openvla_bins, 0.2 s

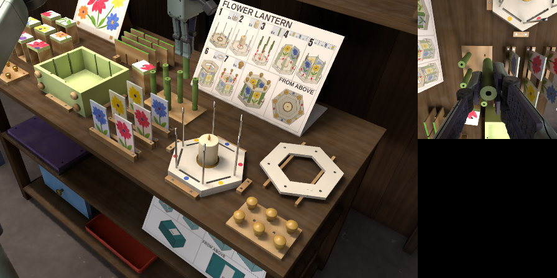R -58 -236 988, -4 77 64, -61 49 -62, 15. Camera 701, 4 -77 -64

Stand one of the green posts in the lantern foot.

145 139 98 128 128 128 1
